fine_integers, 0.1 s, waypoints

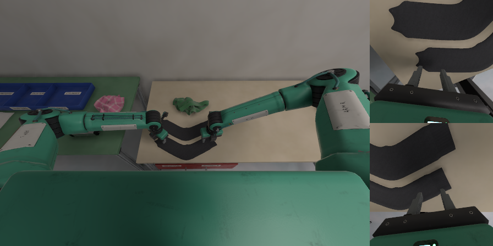R 440 -138 867, 1 2 -100, 17 -98 -2, 47. L 444 147 870, 2 0 -100, -61 -79 -1, 47. Base. Head 0 57. Camera 125 1 1548, 54 0 -84, 0 -100 0
43992,-13835,86652,-31120,-2695,-136,4681,44374,14681,87040,-29663,10083,-226,4743,0,0,0,12,10000

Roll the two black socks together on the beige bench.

44502,-14383,86030,-30964,-4935,-26,4681,44947,14477,86421,-30096,9066,-113,4601,2,42,1,29,9993
